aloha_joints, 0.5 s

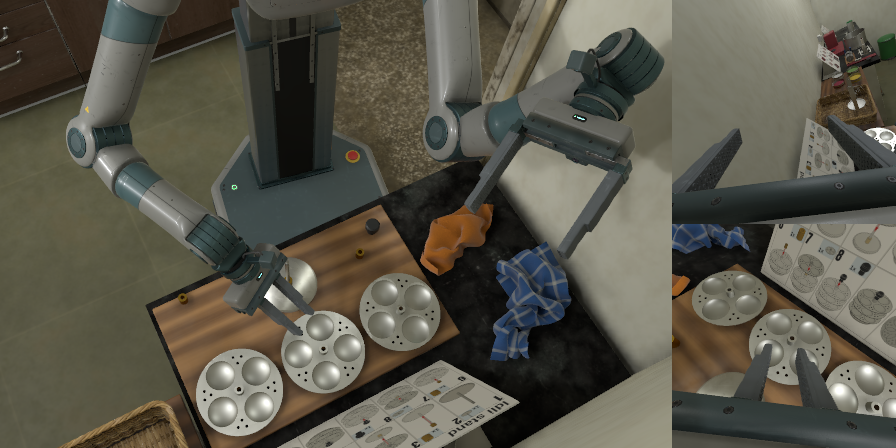R joints 11 33 -25 109 -135 61 -14, 595 -181 99, 48 47 -74, 69 -72 0, 36. L joints 56 -13 19 111 42 -113 127, 706 77 600, 56 -77 -29, -81 -44 -40, 128. Torso joints 884. Camera 973 -290 1355, -40 17 -90, 31 95 4
[0.972, -0.222, 0.331, 1.932, 0.724, -1.979, 2.215, 1.00, 0.200, 0.571, -0.438, 1.896, -2.362, 1.072, -0.236, 0.28, 0.884]

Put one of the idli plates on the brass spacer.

[0.972, -0.222, 0.331, 1.935, 0.725, -1.981, 2.216, 1.00, 0.291, 0.485, -0.475, 1.767, -2.402, 1.059, -0.248, 0.28, 0.884]
